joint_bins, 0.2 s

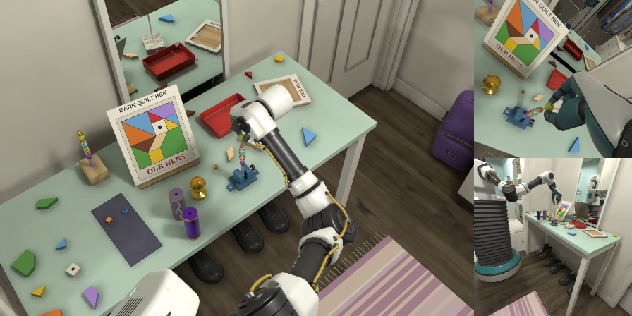R joints 32 58 94 57 -84 4, 512 -523 1010, -1 0 -100, 100 -2 -1, 4, tips 15 34 124, 15 60 126, 6 45 65, -10 42 58, -22 41 52. Torso joints 316. Base. Camera -173 28 2019, 49 -38 -78, -63 -78 -2

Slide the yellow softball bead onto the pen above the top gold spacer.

125 129 129 129 131 129 0 128 128 128 128 128 128 128 128 128 128 128 128 128 128 128 128 128 128 128
